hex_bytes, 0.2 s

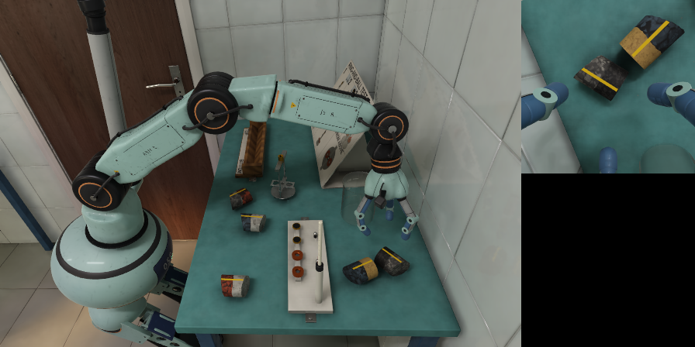R 241 605 548, 7 97 -24, -58 24 78, 77, tips 0 -47 147, 40 23 147, -40 23 146. Base. Camera 1545, -6 61 79, 100 9 0

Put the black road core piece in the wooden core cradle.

7BC76E8CB80386B7D7736800800800800800800800800800800800800
